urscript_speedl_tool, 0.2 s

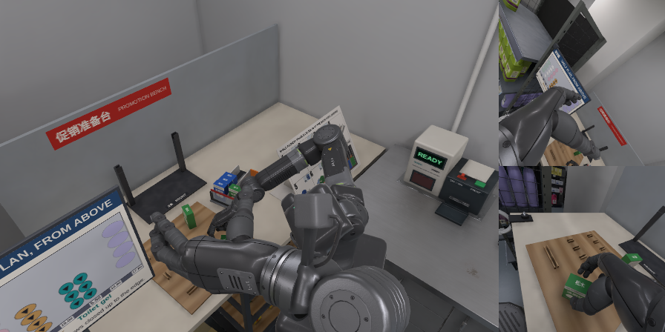R -150 1028 798, -2 94 -35, -100 0 6, 47, tips 15 16 124, 23 78 125, 7 78 125, -10 40 66, -21 39 60. L -77 331 310, -27 18 94, 95 -11 29, 96, tips 15 12 123, 21 -106 124, 4 -106 125, -13 -107 122, -28 -104 102. Base. Camera 1999, -4 65 76, 100 6 0

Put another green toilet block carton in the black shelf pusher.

speedl(in_tool([-0.006, 0.002, 0.029, -0.01, 0.00, 0.04]), a=5) # right
rq_move(130) # right
set_thumb([0.000, 0.000, 0.000]) # right
set_index([0.000, 0.000, 0.000]) # right
set_middle([0.000, 0.000, 0.000]) # right
set_ring([0.000, 0.000, 0.000]) # right
set_little([0.000, 0.000, 0.000]) # right
speedl(in_tool([0.000, 0.000, 0.000, 0.00, 0.00, 0.00]), a=5) # left
rq_move(0) # left
set_thumb([0.000, 0.000, 0.000]) # left
set_index([0.000, 0.000, 0.000]) # left
set_middle([0.000, 0.000, 0.000]) # left
set_ring([0.000, 0.000, 0.000]) # left
set_little([0.000, 0.000, 0.000]) # left
set_base([0.000, 0.000, 0.00])
